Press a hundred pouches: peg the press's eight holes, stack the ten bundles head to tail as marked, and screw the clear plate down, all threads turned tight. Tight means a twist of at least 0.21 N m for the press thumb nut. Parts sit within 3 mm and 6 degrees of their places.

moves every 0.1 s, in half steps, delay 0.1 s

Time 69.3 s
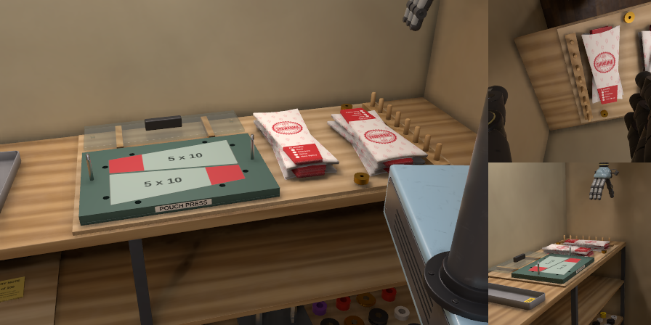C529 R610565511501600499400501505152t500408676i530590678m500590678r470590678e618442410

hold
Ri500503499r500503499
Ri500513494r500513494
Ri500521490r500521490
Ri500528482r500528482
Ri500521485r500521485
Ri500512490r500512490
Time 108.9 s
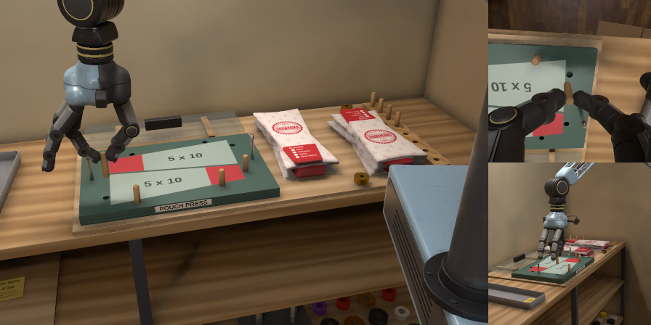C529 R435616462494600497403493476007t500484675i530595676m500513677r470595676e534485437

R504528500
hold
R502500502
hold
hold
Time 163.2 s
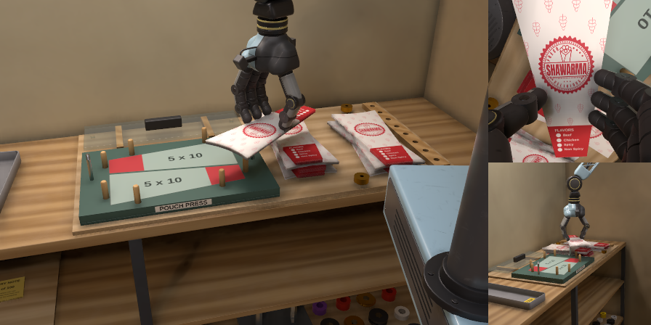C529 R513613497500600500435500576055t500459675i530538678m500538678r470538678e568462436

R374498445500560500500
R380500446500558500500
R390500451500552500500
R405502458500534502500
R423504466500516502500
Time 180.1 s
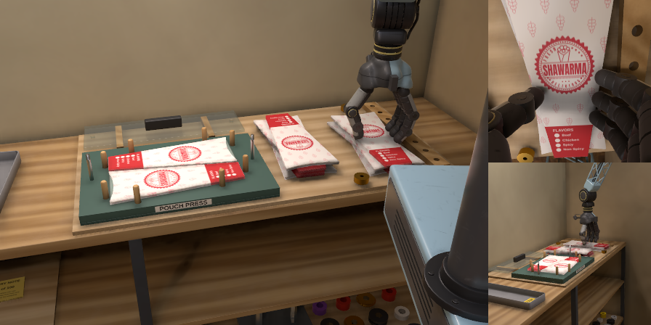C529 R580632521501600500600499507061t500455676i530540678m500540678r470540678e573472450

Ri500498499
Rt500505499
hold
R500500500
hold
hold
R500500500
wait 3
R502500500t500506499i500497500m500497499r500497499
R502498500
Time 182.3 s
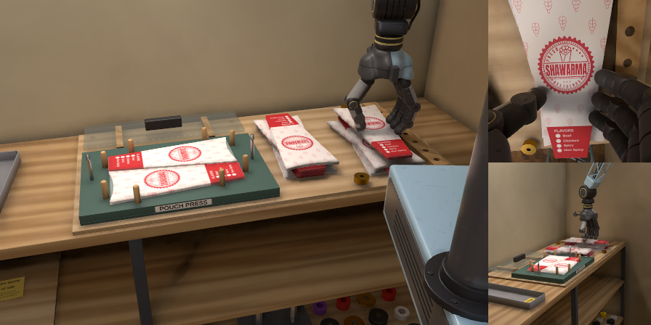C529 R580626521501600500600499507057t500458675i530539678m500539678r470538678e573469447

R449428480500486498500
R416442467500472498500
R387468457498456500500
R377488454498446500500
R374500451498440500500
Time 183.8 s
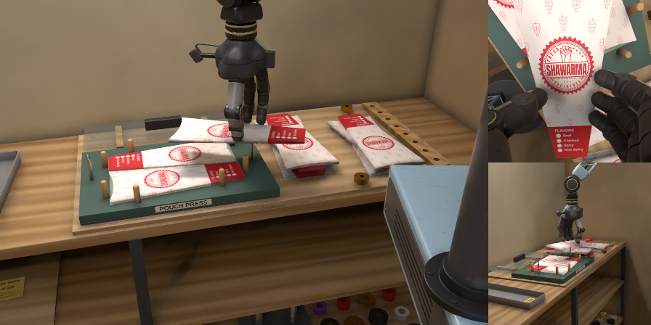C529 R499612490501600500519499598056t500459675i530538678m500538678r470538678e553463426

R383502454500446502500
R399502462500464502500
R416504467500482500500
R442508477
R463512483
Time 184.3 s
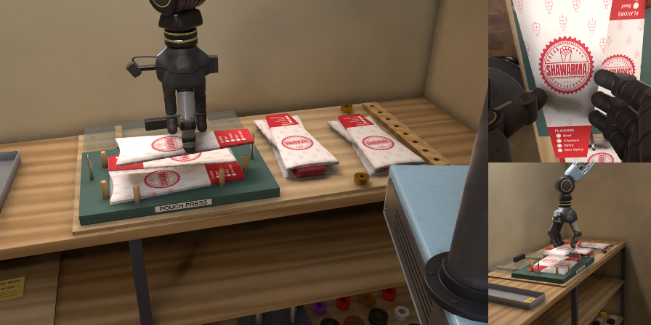C529 R473613480501600500486500599055t500459675i530538678m500538678r470538678e542469425

R484508495
hold
R500500500500500502500
hold
hold
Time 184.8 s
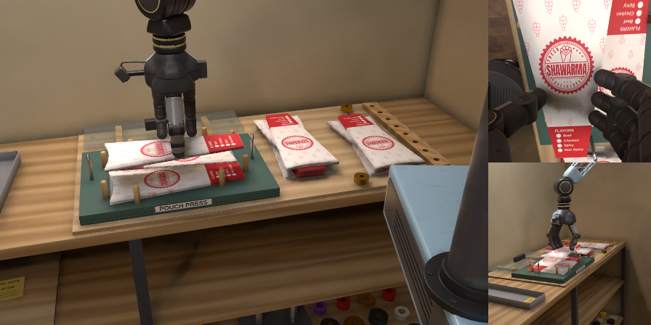C529 R469615479501600500486500599055t500460675i530538678m500538678r470538678e539471425

R500512498
R502528498
R502544498500498502500
R502548498
R500546498
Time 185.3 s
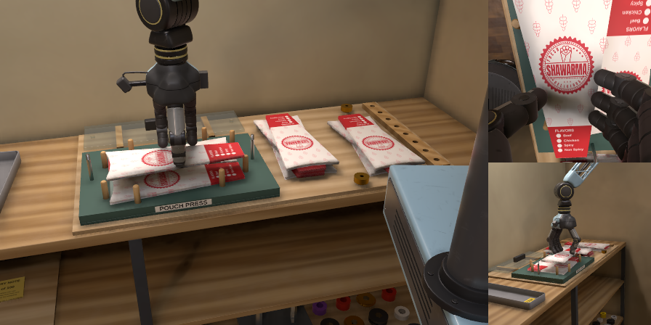C529 R469621478500600500486500599055t500460675i530538678m500538678r470538678e538473426

R500542498
R500534500
R502524500
Rt500500501i500501500m500501500r500501500
Rt500495500i500506500m500506500r500506500
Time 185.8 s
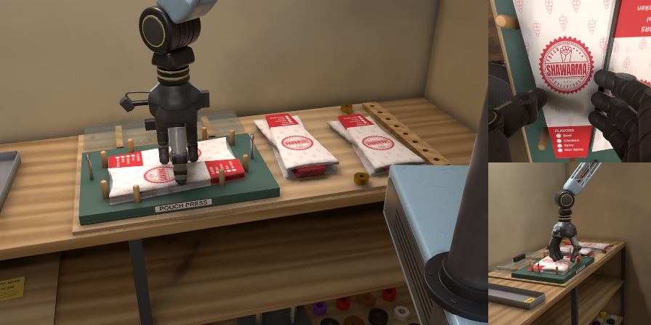C529 R470630478500600500486500599055t500460675i530538678m500538678r470538678e535478429

R500494500t500491500i500509500m500509500r500509500
R500488500t500491500
R502468500
R506446502500502498500t500499500i500501500m500501500r500501500
R525428516500514498500
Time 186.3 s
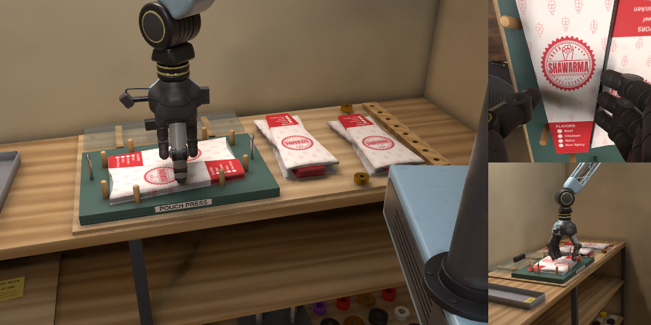C529 R470626478499600500486500599072t500451676i530547678m500546678r470546678e536476429

R547426534500530500500t500501500
R576448554500548500500
R593476566500560500500
R601496570498564500500
R600500572500566500500
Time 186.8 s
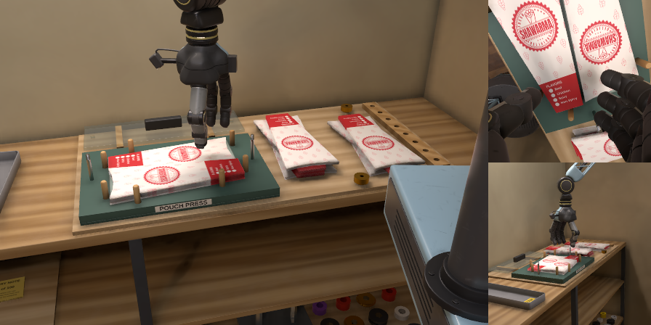C529 R485614489500600501521499598071t500452675i530546678m500546678r470546678e544468426

R602498573500566498500
R601500570500566498500
R600500572500566498500
R602502573500566498500
R600504572500566500500
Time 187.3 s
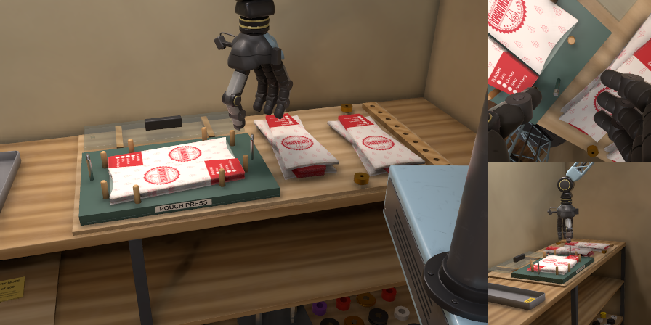C529 R511614507501600500571499570071t500452675i530546678m500546678r470546678e550467430

R599512570500564500500
R585528561500550498500
R566544546500532498500
R538550527
R519544514502504500500
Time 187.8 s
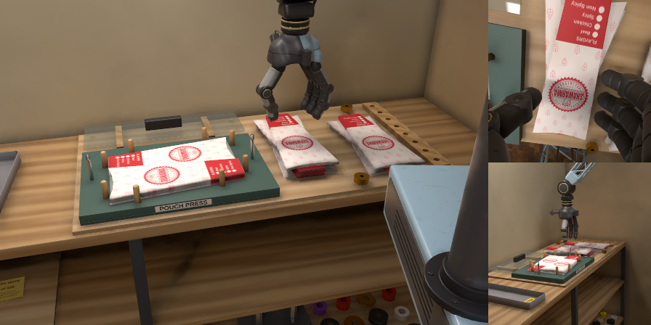C529 R531620522501600499594499534071t500452675i530546678m500546678r470546678e553472439

R506524502
hold
R500500500
hold
hold
R494518500500502500500
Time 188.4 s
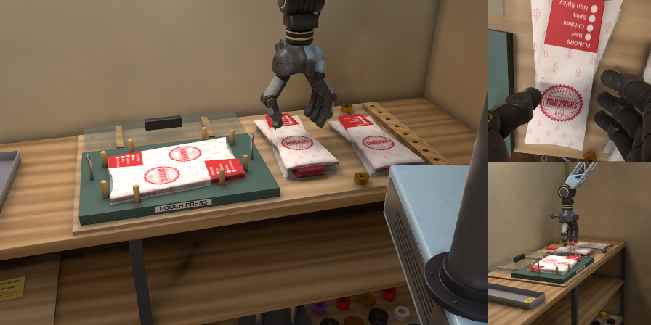C529 R533624523501600500594499534071t500452675i530546678m500546678r470546678e553475443

R492538499498502500500
R492546499
R496536502
hold
R500506500
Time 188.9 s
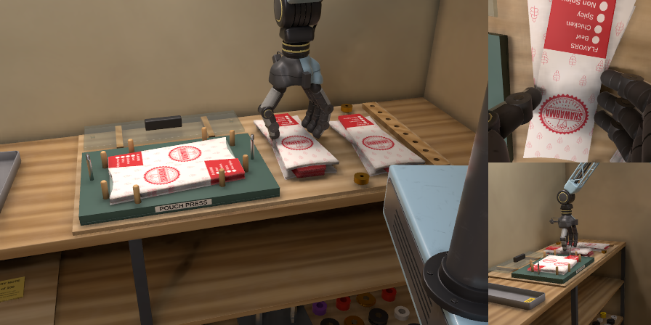C529 R531632523501600499594499533071t500452675i530546678m500546678r470546678e551479446

hold
Rt500502500i500498500m500498500r500498500
Rt500505500i500495500m500495500r500495500
hold
Ri500495500m500495500r500495500
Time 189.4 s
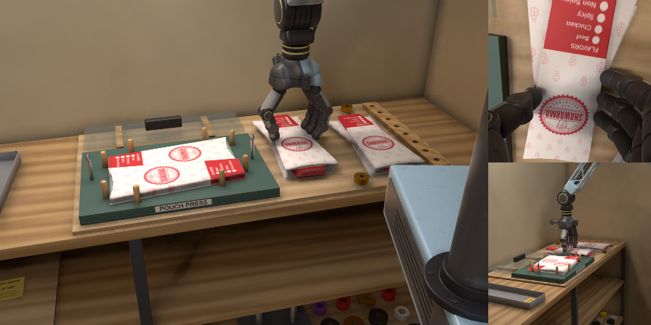C529 R531632523501600499594499533067t500454675i530545678m500544678r470544678e551480446

Rt500505500i500495500m500495500r500495500
R500502498t500505500i500495500m500495500r500495500
Rt500500501i500495500m500495500r500495500
Ri500495500m500500501r500501500
Ri500495500m500501500r500501500
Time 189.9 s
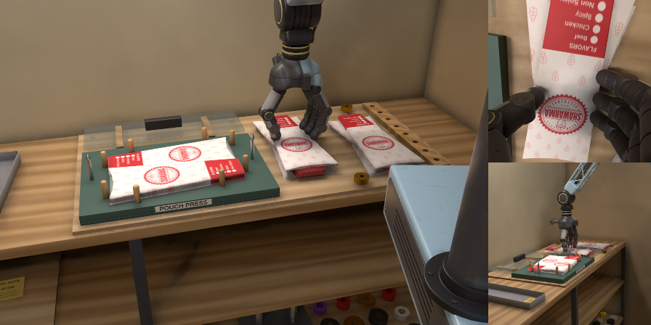C529 R531632523501600500594499533061t500455676i530540678m500540678r470540678e551480446

Rt500501500i500499500m500499500r500500501
Rt500504499i500498500m500498500r500498500
Rt500505499r500497500
hold
Ri500498499
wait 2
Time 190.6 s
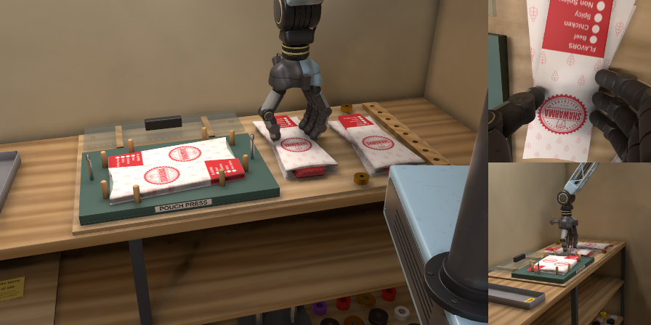C529 R531632523501600500594499533061t500456676i530540678m500540678r470540678e550480446

R502500500
hold
R500498500
hold
R500500500
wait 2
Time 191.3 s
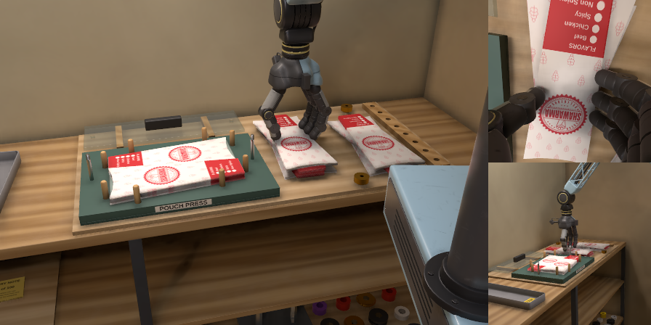C529 R531632523501600499594499533059t500456676i530539678m500539678r470539678e551479446

R502500500t500505499i500497500m500498499r500498499
R502498500m500497499r500497499
R500496500
R500496500
R500494500
R500490500
R500478500
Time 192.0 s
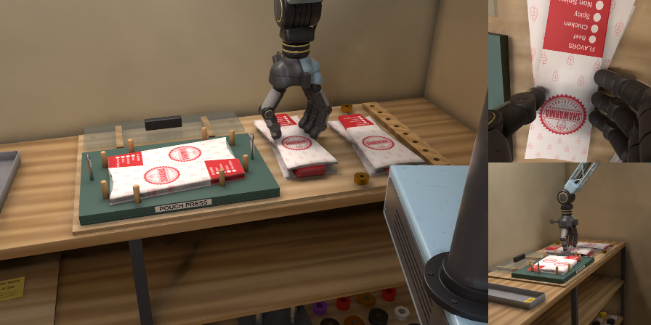C529 R531631523501600499594499533058t500457676i530538678m500538678r470538678e551479446

R500464500
R496444498
R488430495500496500500
R467428489500476500500
R445440483500456500500
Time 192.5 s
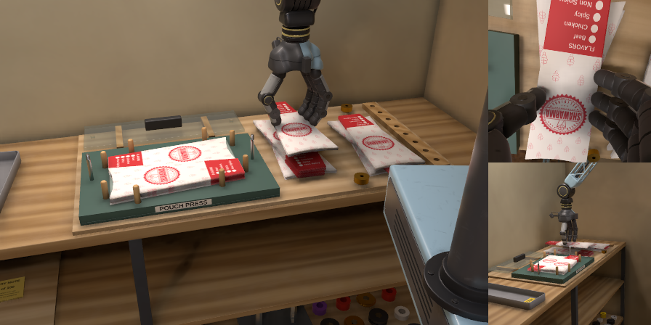C529 R530621522501600500594499534057t500458675i530538678m500538678r470538678e553473441

R426464476500442498500t500504500
R416486473500440498500
R412496473500438500500
R412500473500440502500
R412500473500440502500
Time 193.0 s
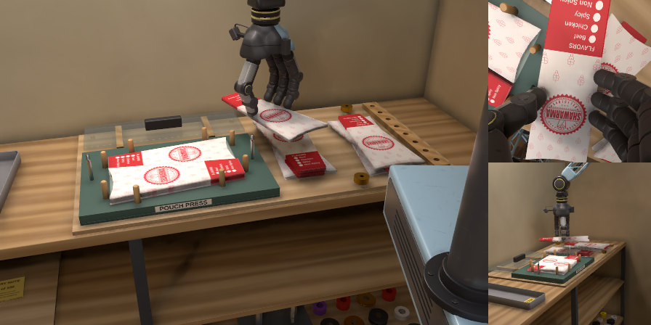C529 R512613517502600500569498572056t500458676i530538678m500538678r470538678e551471436

R412500471500440500500
R412500473500440500500
R414500473500440500500
R414498473500440502500
R414500471500440502500
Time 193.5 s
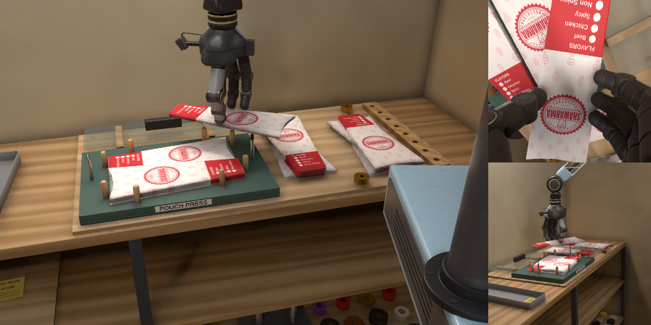C529 R490612510502600501523499597056t500459676i530538678m500538678r470538678e546474436

R412500471500440500500
R412500473500442500500
R416502473500452500500
R428504478500466502500
R445508481500482502500
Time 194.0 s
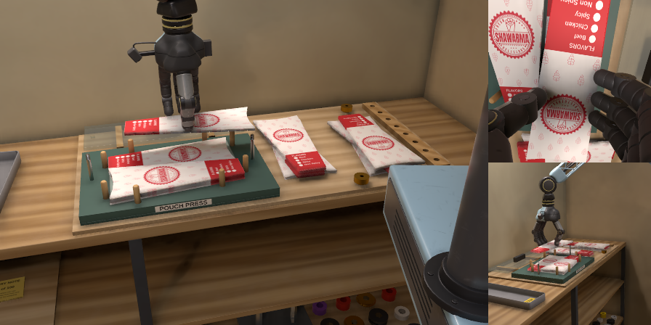C529 R468613503501600501474499596055t500459676i530538678m500538678r470538678e540480438

R463512487
R482510495
hold
hold
hold
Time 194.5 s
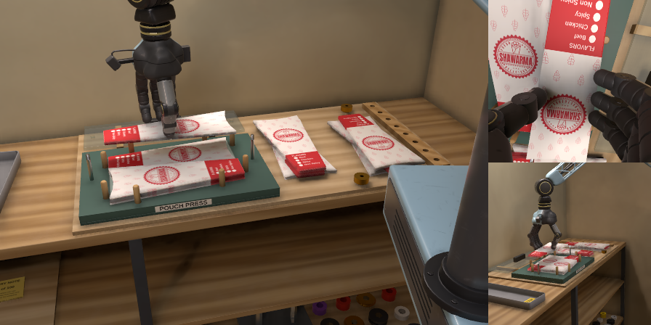C529 R460615501501600501466499594055t500459676i530538678m500538678r470538678e535484438

hold
R502512500498502500500
R502528498
R502542498498502502500
R500546498
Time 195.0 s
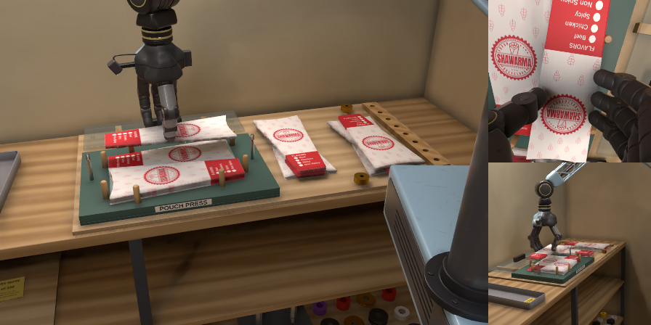C529 R460618501500600500467500594055t500459676i530538678m500538678r470538678e535485439

R502546500
R500544500
R500534500500500500500
R500522500m500499500r500499500
R502510500t500500499i500501500m500501500r500501500
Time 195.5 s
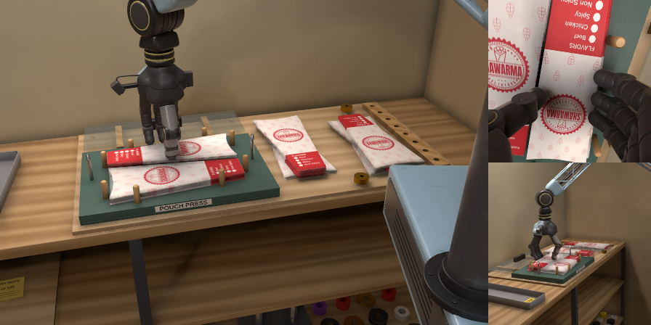C529 R460629501500600499467500594055t500459676i530538678m500538678r470538678e533491442

R500500500t500495500i500506500m500506500r500506500
R502494500t500491500i500509500m500509500r500509500
R502486500i500509500m500509500
R502468500
R508444501t500499500i500501500m500501500r500501500
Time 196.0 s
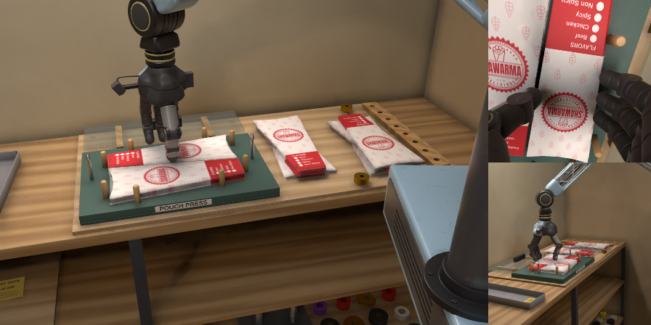C529 R460628501500600500467500595070t500452676i530546678m500546678r470546678e533491442

R536426507500496500500
R571426516500488500500
R608450525500472500500
R632478529500456500500
R642498530498448498500
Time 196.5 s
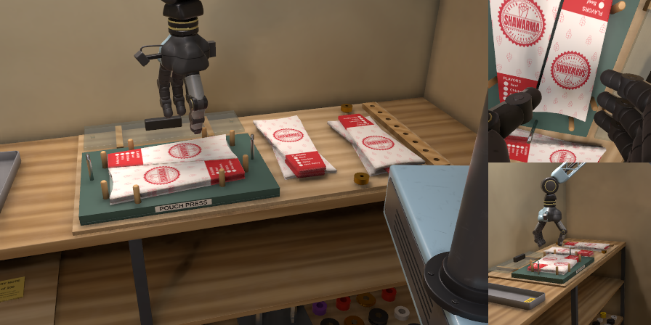C529 R476614504500600500455500589071t500452676i530546678m500546678r470546678e544479440

R644500530498446498500
R644500530500446500500
R646498530500446500500
R644498530500448500500
R642498532500448498500
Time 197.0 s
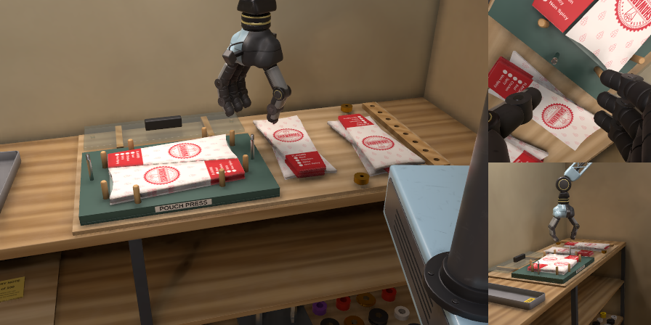C529 R512613511499600500419500559071t500452676i530546678m500546678r470546678e568469446

R644500532500446498500
R646500532500446498500
R644500530500446500500
R644502530500448500500
R642506530500448498500
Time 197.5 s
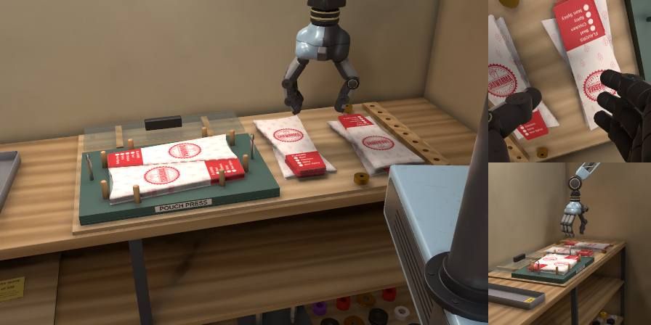C529 R547613519500600500401500516071t500452676i530546678m500546678r470546678e592465449

R638514529500450498500
R612536523500466500500
R583556517500484500500
R544560508
R518548503
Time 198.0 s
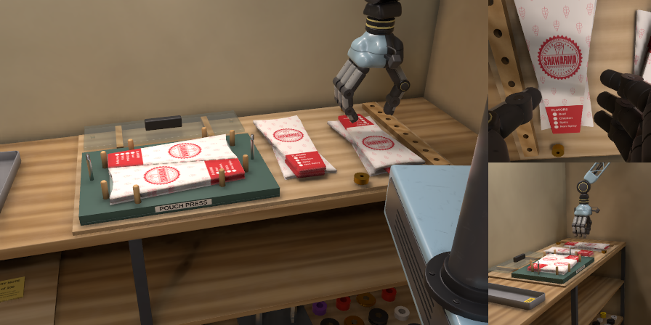C529 R575621525499600499401499487071t500452676i530546678m500546678r470546678e612468453

R504526500
R502510500
hold
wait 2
R500520500
R500538502
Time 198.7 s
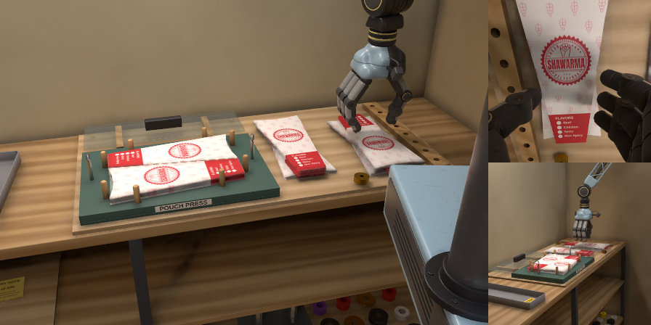C529 R577626525500600500401500487071t500452676i530546678m500546678r470546678e613471456

R500546502
R502534502
R502518498
R502506500500498500500
hold
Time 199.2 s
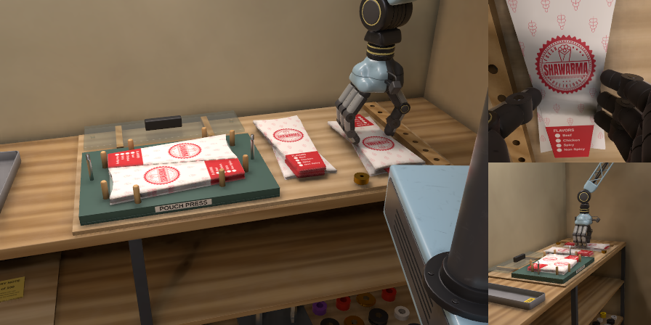C529 R577634525500600500401500487071t500452676i530546678m500546678r470546678e611476461

Rt500502500i500498500m500498500r500499500
Rt500505500i500495500m500495500r500495500
hold
Rt500505500i500495500m500495500
Rt500505500i500495500m500495500r500495500
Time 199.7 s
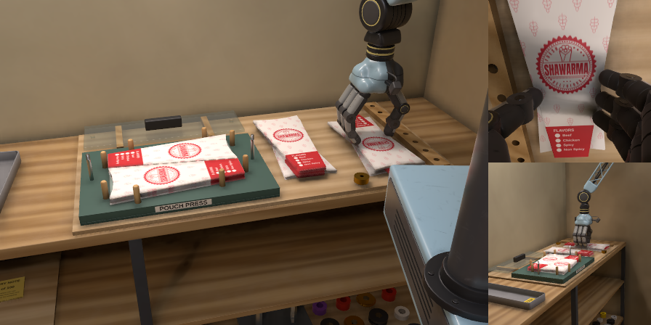C529 R577634525500600499401500486066t500454676i530544678m500543678r470543678e611476461

Rt500505500i500495500m500495500
Rt500500501i500495500m500495500r500496500
Ri500495500m500501500r500501500
Rt500501500i500499500m500499500r500500501
Rt500505499i500499500m500499500r500499500
hold
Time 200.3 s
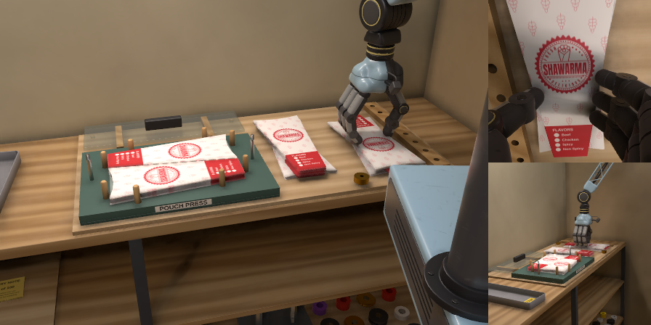C529 R577634525500600499401500486061t500455676i530540678m500540678r470540678e612476461

hold
hold
R500500500
hold
hold
R500500500
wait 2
R500498500t500506499i500497499m500497499
Rr500498499
R500498500
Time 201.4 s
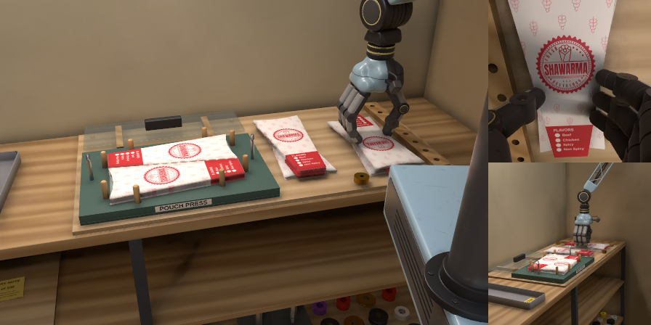C529 R577634525500600499401500486060t500457676i530540678m500540678r470540678e612476461

R500496500r500498500
R500496500
R500496500m500498500
R500494498
R500490500
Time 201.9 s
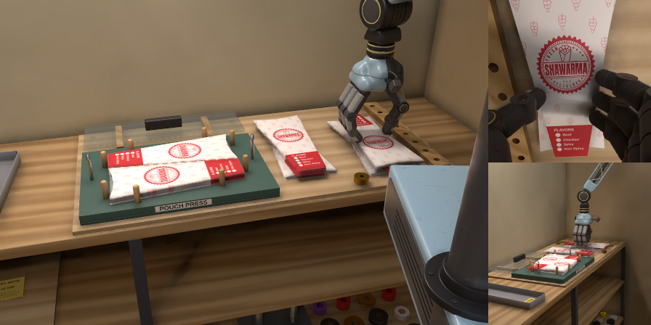C529 R577633525500600499401500486058t500458676i530539678m500539678r470539678e612475460

R500478500
R500464500
R498442498
R491426493500502500500
R461420483500512500500
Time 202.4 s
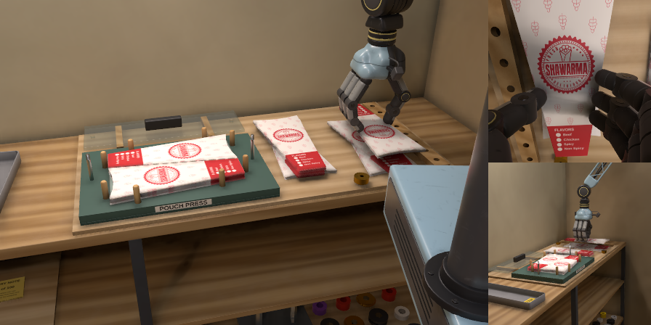C529 R576624525500600500401500486057t500458675i530539678m500539678r470539678e613471456

R430430470498524500500
R397456455498540500500
R380482450498552500500
R372498443500560500500
R370500443500560500500
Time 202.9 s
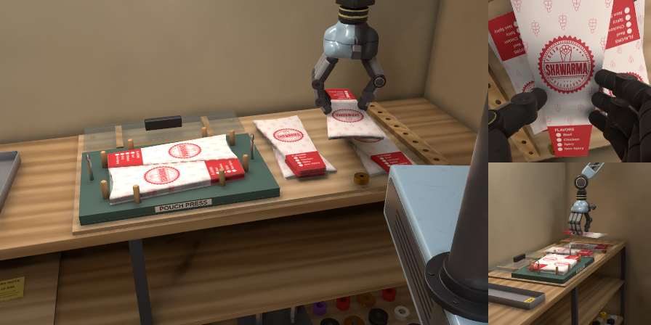C529 R555612516500600499401500517057t500459675i530539678m500539678r470539678e601462447

R372500443500560500500
R372498445500560500500
R372500445500560500500
R372500443500558502500
R374500443500558502500
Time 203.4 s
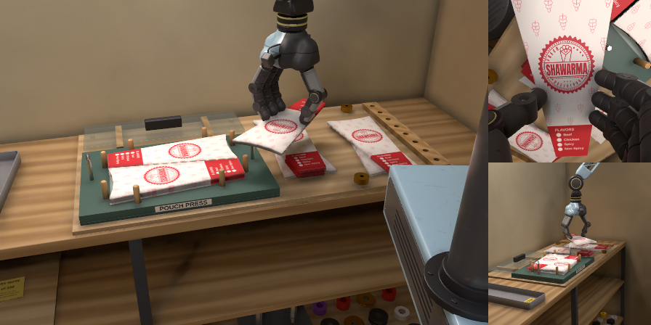C529 R523613502501600500423500564056t500459675i530539678m500539678r470539678e578461440

R374500445500560502500
R372500443500560500500
R372500443500560500500
R378500446500558500500
R386500450500552500500
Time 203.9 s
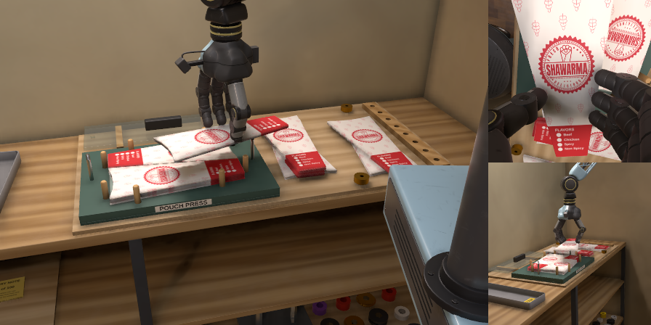C529 R491613488501600500466500594056t500459675i530539678m500539678r470539678e556464431

R403500456500534502500
R421504463500516502500
R446508477
R463512485
R483510493
